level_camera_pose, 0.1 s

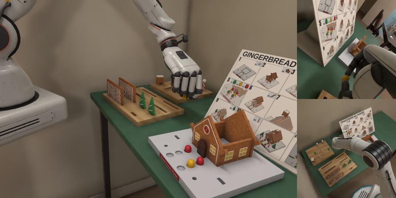R 145 314 796, 1 100 0, 56 0 -83, 5, tips 24 46 154, 25 82 157, 9 62 99, -14 58 88, -31 57 79. Base. Camera 1181, 1 37 93, 100 -3 0
R536579449501600500556500417005t500500500i500500500m500500500r500500500l500500500 B500500500

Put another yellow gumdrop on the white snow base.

R533579436500600499540499408001t500502499i500499499r500500501
